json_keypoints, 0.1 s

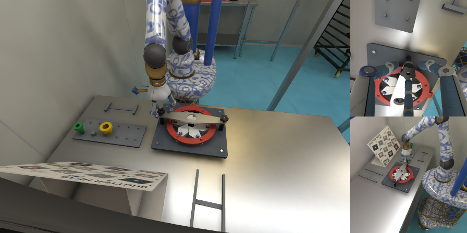R 439 -42 122, 0 0 -100, -96 28 0, 48, tips 0 -32 146, 28 16 146, -28 16 146. Base. Camera 920 108 620, -67 -12 -73, -16 99 -1
{"arm": {"points": [438.6, -42.0, 241.7, 471.5, -51.9, 121.7, 405.9, -32.5, 121.7], "thumb": [0.0, -32.3, 145.9], "index": [27.8, 16.2, 146.2], "middle": [-28.0, 15.8, 146.5]}, "base": [0.0, 0.0, 0.000]}

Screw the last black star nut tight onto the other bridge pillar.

{"arm": {"points": [438.9, -41.9, 241.7, 466.2, -50.2, 121.7, 411.7, -33.9, 121.7], "thumb": [0.0, -25.3, 145.9], "index": [21.8, 12.2, 146.2], "middle": [-21.0, 11.8, 146.5]}}
